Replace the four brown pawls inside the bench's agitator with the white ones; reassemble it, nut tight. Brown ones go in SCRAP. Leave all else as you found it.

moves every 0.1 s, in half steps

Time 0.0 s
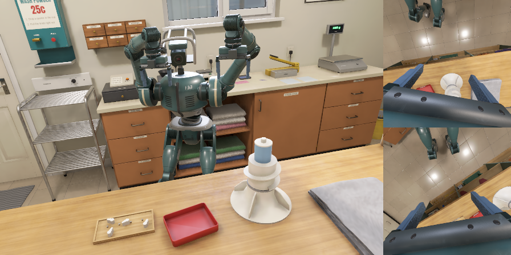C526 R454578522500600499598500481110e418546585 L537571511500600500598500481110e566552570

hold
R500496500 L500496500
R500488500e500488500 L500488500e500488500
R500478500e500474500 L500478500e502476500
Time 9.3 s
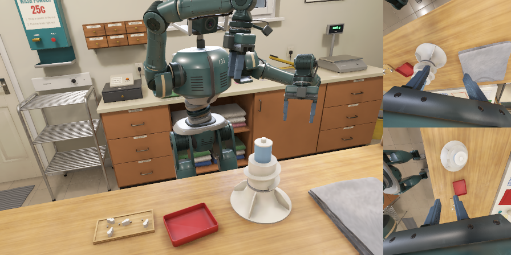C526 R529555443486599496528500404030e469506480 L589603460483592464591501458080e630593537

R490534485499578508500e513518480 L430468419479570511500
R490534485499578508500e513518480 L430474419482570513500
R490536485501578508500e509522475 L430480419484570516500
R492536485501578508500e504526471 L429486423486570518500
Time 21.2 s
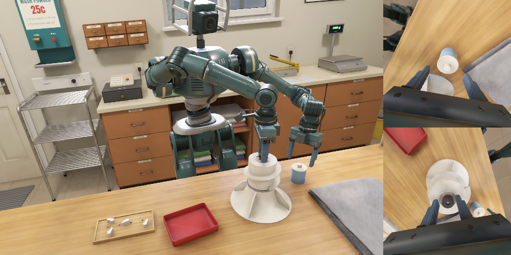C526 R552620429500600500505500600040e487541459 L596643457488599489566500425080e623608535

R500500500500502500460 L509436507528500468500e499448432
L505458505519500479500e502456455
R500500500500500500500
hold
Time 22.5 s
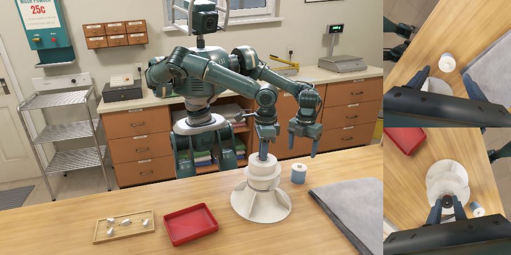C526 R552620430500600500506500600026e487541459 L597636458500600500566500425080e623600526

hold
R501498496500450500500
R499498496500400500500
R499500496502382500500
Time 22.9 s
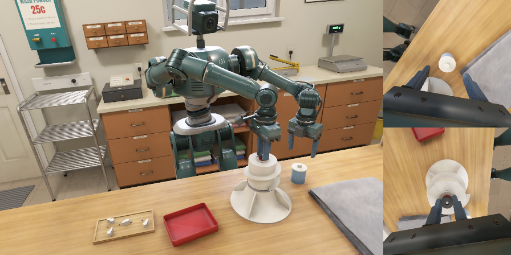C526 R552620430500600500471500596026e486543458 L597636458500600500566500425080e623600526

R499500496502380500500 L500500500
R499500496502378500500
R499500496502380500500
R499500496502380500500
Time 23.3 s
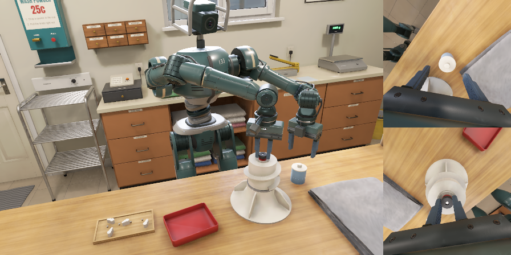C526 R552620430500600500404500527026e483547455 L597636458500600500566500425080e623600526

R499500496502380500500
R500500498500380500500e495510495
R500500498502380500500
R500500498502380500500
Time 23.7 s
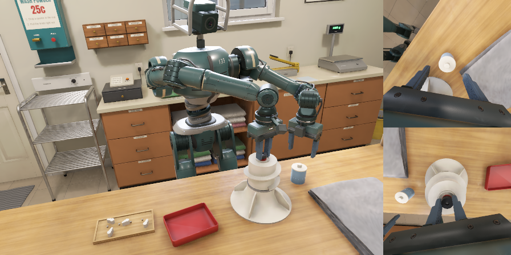C526 R552620430499600500419500441025e483550454 L597636458500600500566500425080e623600526

R498500498502380498500
R498500498502380498500
R498500498502382500500
R497500496502382500500e499510496
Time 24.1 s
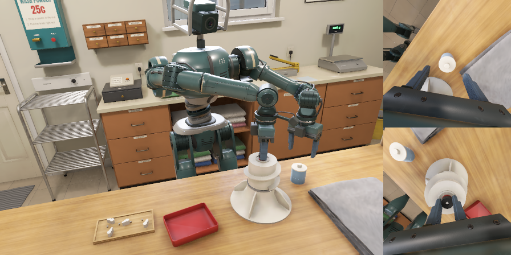C526 R552620430500600499496499400025e481553452 L597636458500600500566500425080e623600526

R497500496504380499500
R497500496502380502500
R497500496502380502500
R497500496502382502500
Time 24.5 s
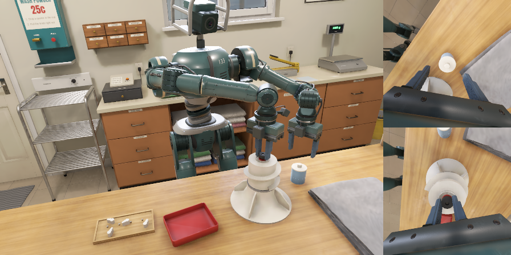C526 R552620430500600499576499434025e480555452 L597636458500600500566500425080e623600526

R497502496502382502500
R497502496502380502500
R497502494502380502500e502504500
R499502494502380502500
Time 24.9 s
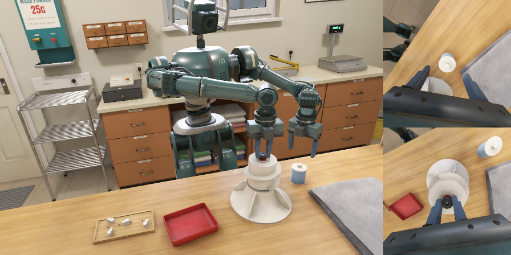C526 R552620430500600500598500518025e480557451 L597636458500600500566500425080e623600526

R499502496502390500511
R499502496502432500500
R499502496500474500500
hold
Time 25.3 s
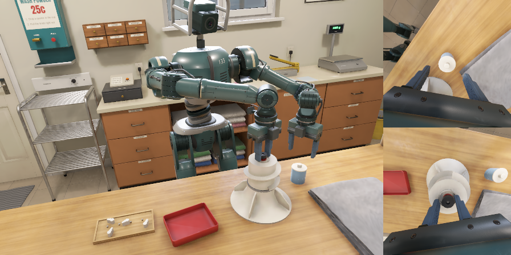C526 R552620429500600500582500557036e480558451 L597636458500600500566500425080e623600526

R500498502500508500500
R500500500500550502500
R500500500498596502500
R500500500498616500500
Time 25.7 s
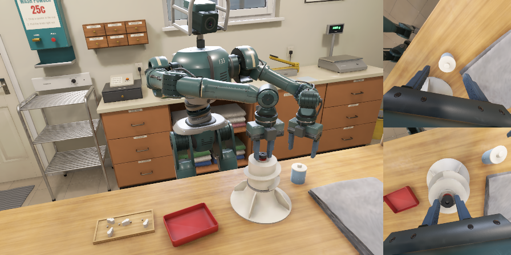C526 R552620429500600500599500513036e480558451 L597636458500600500566500425080e623600526

R500500502498618500500
R500500500498620500500e503486504
R502500500498620500500
R500498500498620500500
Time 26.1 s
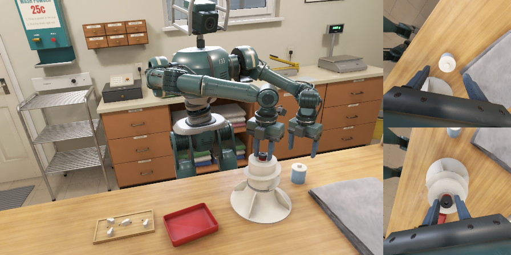C526 R552620429500600500572500431036e481555452 L597636458500600500566500425080e623600526

R498500500498620500500
R500500500498618500500
R500500500498618500500
R500500500498620500500e503484506
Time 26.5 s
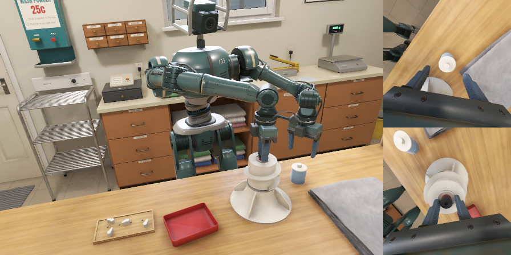C526 R552620430500600500491500400036e481553452 L597636458500600500566500425080e623600526

R500500500498620500500
R500498500498618500500
R500498500498618500500
R500500500498620500500
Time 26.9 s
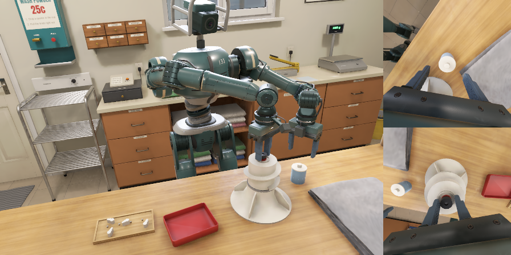C526 R552620429500600500417500445036e482550453 L597636458500600500566500425080e623600526

R502500500498620500500
R502500500498620500500e507480509
R500500500498618500500
R500500500498620500500
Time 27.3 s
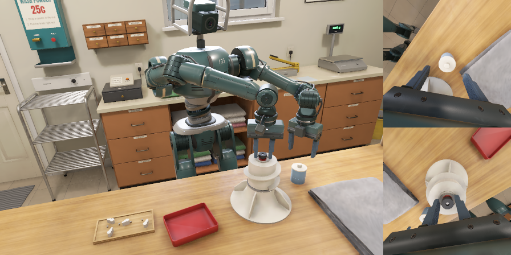C526 R552620429500600500402500520036e483547455 L597636458500600500566500425080e623600526

R500500500500620500500
R500500500500620500500
R500498500498618500500
R500498502498620500500
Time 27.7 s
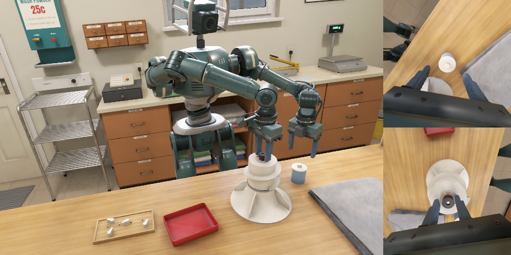C526 R552620429500600500464500593036e485544457 L597636458500600500566500425080e623600526

R500500502500612500500
R500500500500570500500
R500500498500524500464
hold
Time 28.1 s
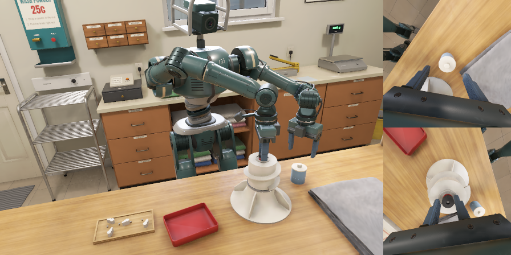C526 R552620430500600500506500600029e486542458 L597636458500600500566500425080e623600526

hold
hold
hold
hold
R499500496500450500500
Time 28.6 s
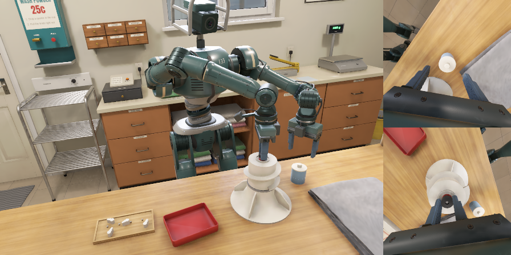C526 R552620430500600500502500600026e486542458 L597636458500600500566500425080e623600526

R499500496500400500500
R499500496500380500500e493512493
R499500496502380500500
R499502496502380500500
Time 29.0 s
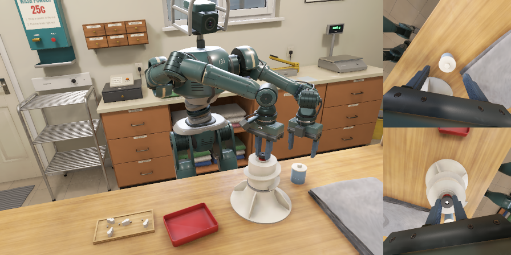C526 R552620430500600500425500566026e484544456 L597636458500600500566500425080e623600526

R499502496502378500500
R499502496502378500500
R499502496500378500500
R499502496500378500500
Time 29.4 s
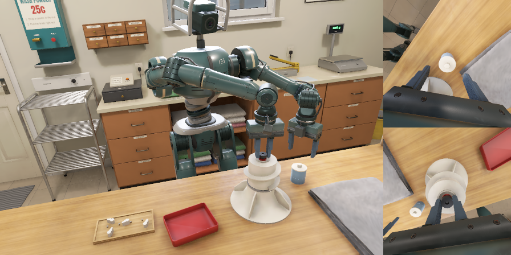C526 R552620430500600500402500482026e483548454 L597636458500600500566500425080e623600526

R499502496502378500500
R499502496502378500500
R499502496502378500500e497510496
R499502496502378498500
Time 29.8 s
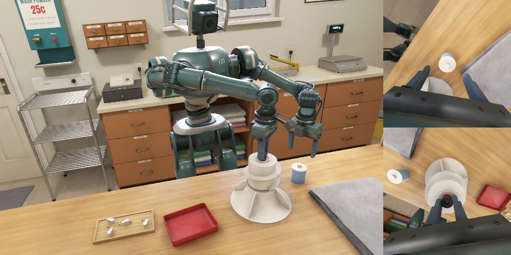C526 R552620430499600500452499412026e482551453 L597636458500600500566500425080e623600526

R499502496502378498500
R499502496502380500500
R499502496504380499500
R499502496504378499500
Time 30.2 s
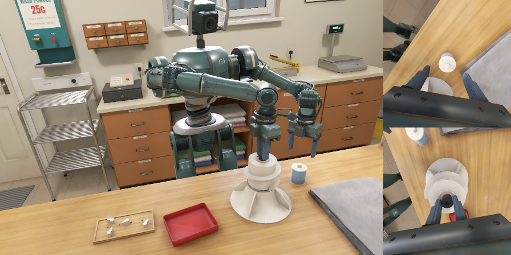C526 R552620430500600500539500408026e481554452 L597636458500600500566500425080e623600526

R499502496504378499500
R500502498502378500500
R500502498502378502500e502508500
R500502498502378502500
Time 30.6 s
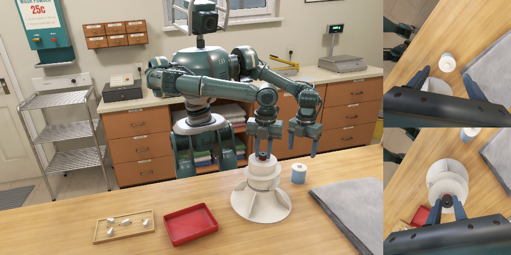C526 R552619430501600500596499473026e480556451 L597636458500600500566500425080e623600526

R500502498502380502500
R500502498502380502500
R500504498502388500510
R498504498502430500500
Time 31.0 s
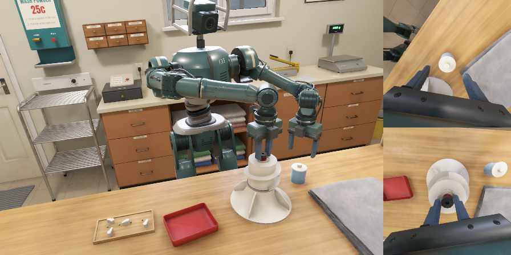C526 R552620430500600500588500547032e480558451 L597636458500600500566500425080e623600526

R500502500500476500500
R500498500
R500498500500508500500
R500500500500550502500
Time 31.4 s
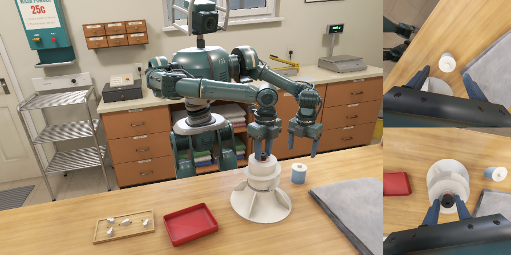C526 R552620429500600500584500555036e480558451 L597636458500600500566500425080e623600526

R500502500498594502500e505486505
R500500500498614500500
R500498500498618500500
R500500500498620500500
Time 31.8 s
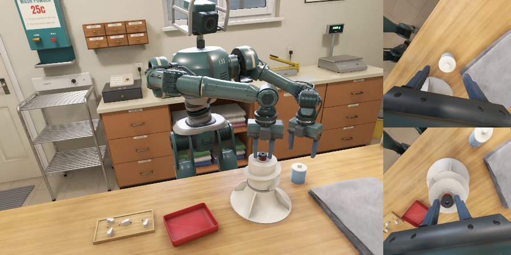C526 R552620429500600500598500480036e480556452 L597636458500600500566500425080e623600526

R500500500498620500500
R500498500498618500500
R500500500498618500500
R500500500498620500500
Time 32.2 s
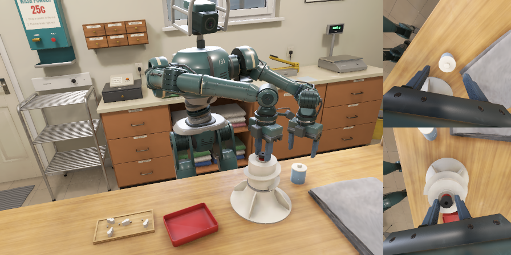C526 R552620429500600500535500406036e481555452 L597636458500600500566500425080e623600526

R500500500498620500500
R500500500498620500500e503482506
R500500500498618500500
R500500500498620500500
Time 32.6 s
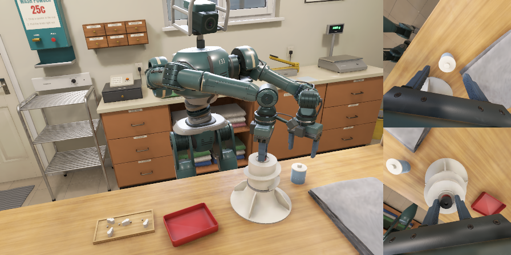C526 R552620429500600500449500414036e482552453 L597636458500600500566500425080e623600526

R502500500498620500500
R500498500498620500500
R500500500498618500500
R500500500498618500500
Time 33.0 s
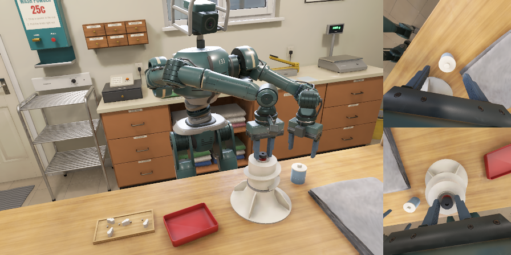C526 R552620429500600500401500486036e482549454 L597636458500600500566500425080e623600526

R500500500498620500500
R500500500500620500500e509480509
R500498500500618500500
R502498500498620500500
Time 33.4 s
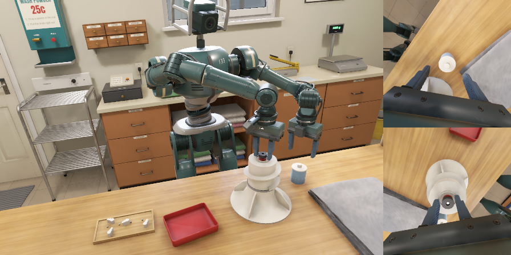C526 R552620429500600500420500560036e484545456 L597636458500600500566500425080e623600526

R500500502498620500500
R500500500498620500500
R500500500500612500500
R500500500500570500500
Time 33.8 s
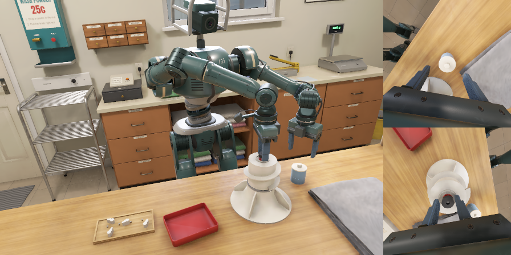C526 R552620429500600500502500600036e486542458 L597636458500600500566500425080e623600526

R500500500500524500464
hold
hold
hold
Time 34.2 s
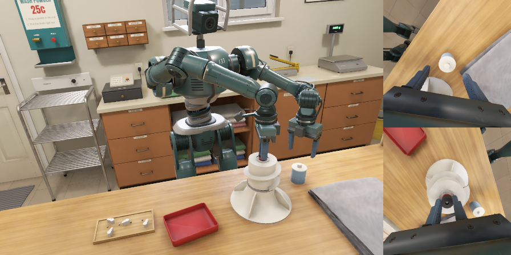C526 R552620430500600500506500600026e486542458 L597636458500600500566500425080e623600526

hold
hold
R499500496500450500500
R499500496500400500500
R499500496502382500500
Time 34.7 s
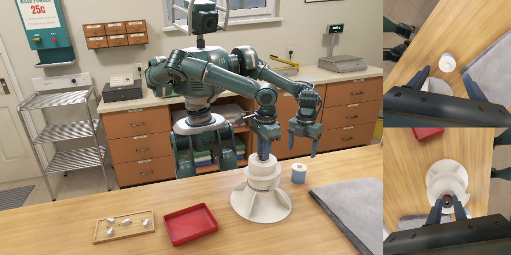C526 R552620430500600500461500592026e485543457 L597636458500600500566500425080e623600526

R499500496502380500500
R499500496502378500500
R499500496502378500500
R499500496502378500500
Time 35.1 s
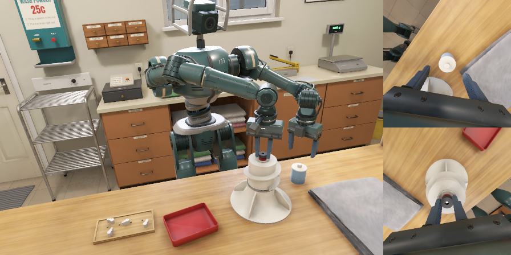C526 R552620430500600500407500537026e483547455 L597636458500600500566500425080e623600526

R499500496502378500500e495512495
R499500496502380500500
R499500496500378500500
R499500496500378500500
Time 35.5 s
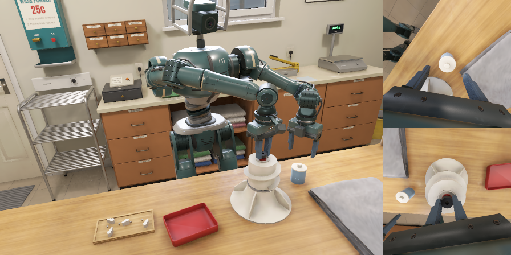C526 R552620430500600500419500441026e482550453 L597636458500600500566500425080e623600526

R499500496502378500500
R499500496502380500500
R499500496502378498500
R499502496502378498500
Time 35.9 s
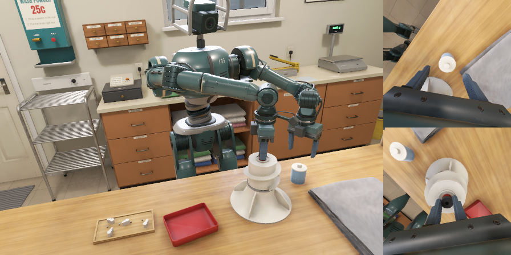C526 R552620430500600500495500400026e481553452 L597636458500600500566500425080e623600526

R499502496502380500500
R499502496502380500500e500508498
R499500496502380500500
R499502496502378500500
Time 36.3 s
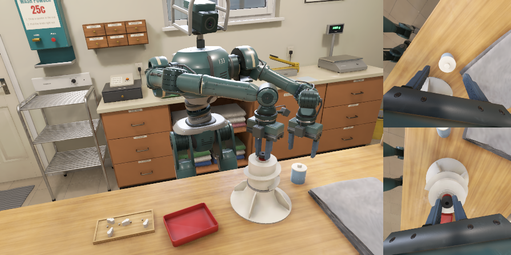C526 R552619430500600499575500434026e481555452 L597636458500600500566500425080e623600526

R500502498504378499500
R500502498504378499500
R500502498502380500500
R500502498502380502500
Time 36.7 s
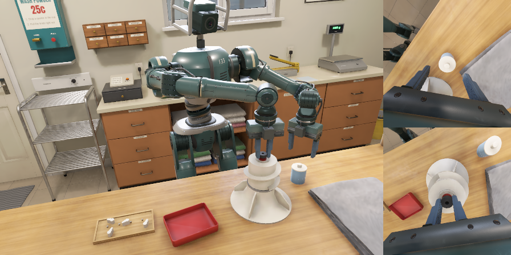C526 R552619430501600500598499518025e480557451 L597636458500600500566500425080e623600526

R498502498502388502511
R498502498502430502500
R500500500500476500500
R502500502500496500500
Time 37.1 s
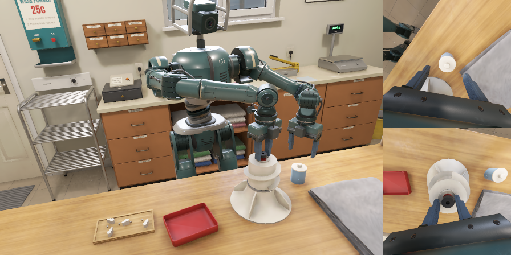C526 R552620429500600500582500557036e480559451 L597636458500600500566500425080e623600526

R500500502500508500500
R500500500500550500500e502490502
R500500498498594500500
R500498500498616500500
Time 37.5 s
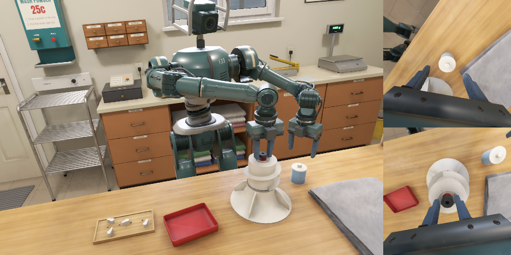C526 R552620429500600500599500513036e480557451 L597636458500600500566500425080e623600526

R500500502498620500500
R500500500498620500500
R500500500500618500500
R500500500498618500500
